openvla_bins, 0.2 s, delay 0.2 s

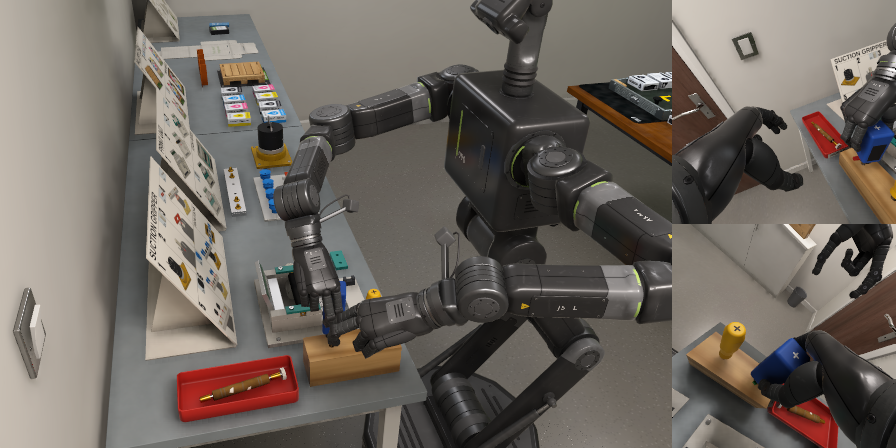R -18 167 1186, 2 81 58, 34 54 -77, 40, tips 35 19 123, 22 76 126, 6 71 125, -10 43 56, -22 41 51. L 44 178 985, -30 54 79, 95 6 32, 76, tips 15 -1 124, 23 -92 125, 6 -93 125, -10 -40 66, -21 -39 59. Base. Camera 964, 2 -83 -55

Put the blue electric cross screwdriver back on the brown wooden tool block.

128 128 128 128 128 128 176 125 129 128 128 127 128 128 128 128 128 127 131 129 127 131 128 128 128 128 128 128 203 128 128 128 128 128 128 128 128 128 128 128 128 128 128 128 128 128 128
